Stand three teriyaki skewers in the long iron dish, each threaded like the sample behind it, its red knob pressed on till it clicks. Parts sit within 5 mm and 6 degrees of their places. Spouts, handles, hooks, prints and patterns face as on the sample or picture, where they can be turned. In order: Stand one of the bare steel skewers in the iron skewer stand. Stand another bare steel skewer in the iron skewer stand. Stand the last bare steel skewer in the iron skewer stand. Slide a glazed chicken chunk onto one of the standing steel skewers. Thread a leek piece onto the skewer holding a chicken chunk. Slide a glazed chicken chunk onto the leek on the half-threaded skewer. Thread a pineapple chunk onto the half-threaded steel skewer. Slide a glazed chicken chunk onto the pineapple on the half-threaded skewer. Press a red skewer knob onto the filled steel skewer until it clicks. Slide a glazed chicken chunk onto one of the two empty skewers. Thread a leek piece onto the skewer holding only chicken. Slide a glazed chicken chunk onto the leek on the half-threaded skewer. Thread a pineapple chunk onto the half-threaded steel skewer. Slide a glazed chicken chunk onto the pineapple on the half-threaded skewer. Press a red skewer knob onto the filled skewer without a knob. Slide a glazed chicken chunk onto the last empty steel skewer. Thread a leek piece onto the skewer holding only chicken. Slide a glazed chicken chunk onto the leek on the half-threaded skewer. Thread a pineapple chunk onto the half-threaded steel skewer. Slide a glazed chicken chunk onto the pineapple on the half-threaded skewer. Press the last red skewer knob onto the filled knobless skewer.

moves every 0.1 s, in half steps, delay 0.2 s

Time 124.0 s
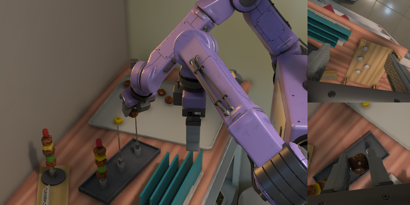C534 R470717564472584547585499553033e549625567 L516673477500600500490500401094e550637402

hold
hold
hold
hold
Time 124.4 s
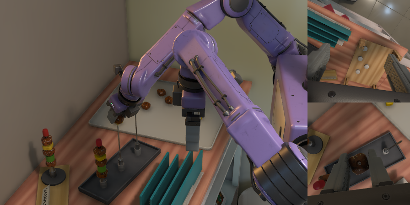C534 R463718559466584543578500562033e546628567 L516673477500600500490500401094e550637402

hold
R500508500
R500516500
R500522500
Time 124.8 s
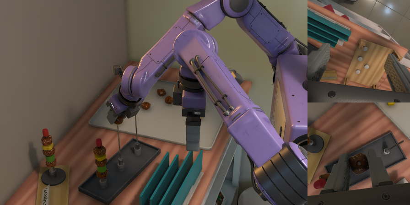C534 R463719559466584543578500563033e546628567 L516673477500600500490500401094e550637402

R500526500
R500534500
R500548500
R500566500
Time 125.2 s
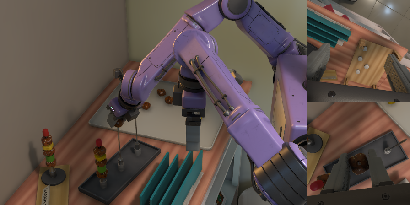C534 R463723559466584543578500563033e544630566 L516673477500600500490500401094e550637402

R500586500
R500604502
R498614502
R500614500e454560494
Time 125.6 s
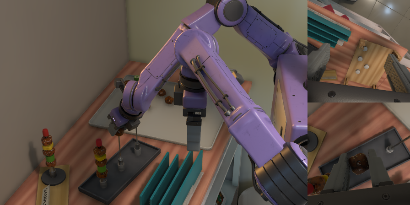C534 R463731559465583543578500563033e542633564 L517673477500600500490500401094e550637402

R500608500e456562502
R502592500498500500500
R500574502
R502548500
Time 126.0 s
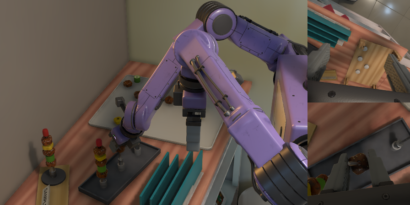C534 R463748559466583543578500563033e535641561 L517673477500600500490500401094e550637402

hold
R500512500
hold
hold
